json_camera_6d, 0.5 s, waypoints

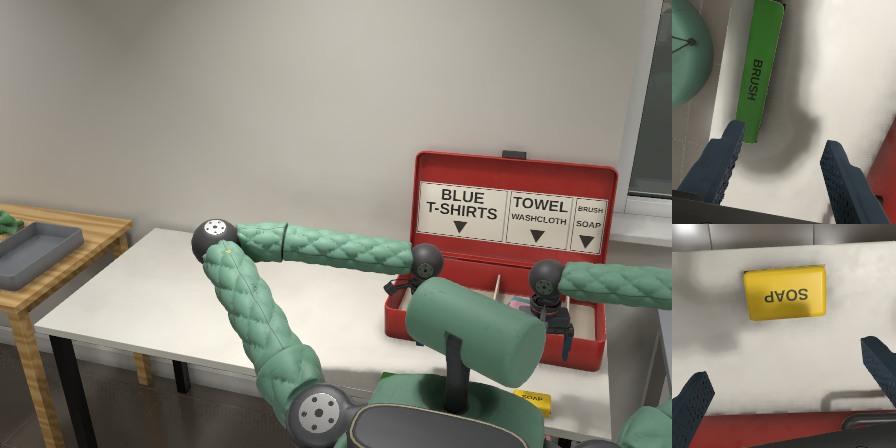R 488 310 1598, 3 90 44, -99 -3 14, 108. L 218 277 1683, 3 89 45, 28 -43 86, 56. Base. Camera 1146, -3 -90 -44
{"right": {"position": [0.488, 0.310, 1.598], "rotation": [-0.136, 0.445, -0.885, -0.990, -0.030, 0.137], "gripper": 0.108}, "left": {"position": [0.218, 0.277, 1.683], "rotation": [-0.960, -0.104, 0.262, 0.280, -0.435, 0.856], "gripper": 0.056}, "base": [0.000, 0.000, 0.000]}

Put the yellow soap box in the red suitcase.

{"right": {"position": [0.474, 0.377, 1.599], "rotation": [-0.281, 0.431, -0.857, -0.959, -0.098, 0.265], "gripper": 0.108}, "left": {"position": [0.201, 0.344, 1.683], "rotation": [-0.961, -0.099, 0.258, 0.276, -0.433, 0.858], "gripper": 0.056}, "base": [0.000, 0.000, 0.000]}
